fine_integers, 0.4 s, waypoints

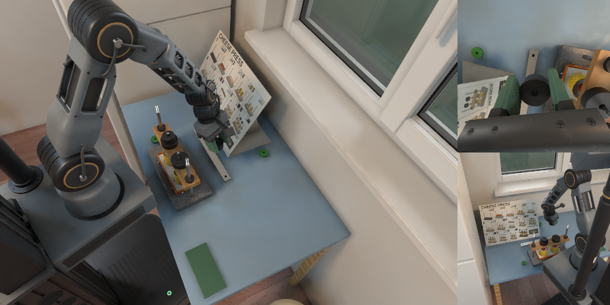R 438 -85 196, 5 -35 -94, -99 -10 -1, 41. Base. Camera 44 -526 965, 42 41 -81, 74 -68 3
43771,-8541,19633,21408,-19328,3952,4113,0,0,0

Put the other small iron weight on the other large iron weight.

32455,-3433,23498,17693,-22338,3219,3125,1,1,-1
